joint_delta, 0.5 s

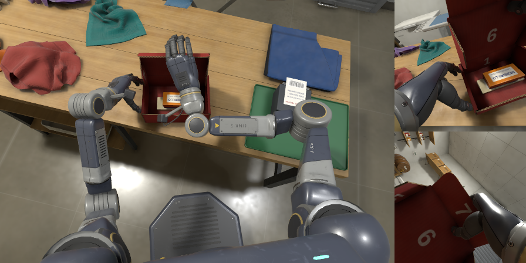R joints 17 69 -100 94 -40 -76 78, 608 18 1022, 94 -12 -32, 34 38 86, 49, tips 16 16 124, 20 78 125, 4 80 125, -12 75 122, -28 77 109. L joints 28 31 -26 95 34 -82 11, 553 167 866, 0 -39 -92, -100 6 -3, 89, tips 15 5 124, 24 -100 125, 6 -98 125, -10 -40 66, -21 -39 60. Torso joints 516. Base. Camera 154 43 1610, 32 -8 -95, -12 -99 5

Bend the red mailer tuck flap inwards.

R501500498500496500502481t500508500i500495500m500496500r500497500l501497500 L498503499496499493502496t501500500i498508502m500500500r500500499l500500500 B500500500
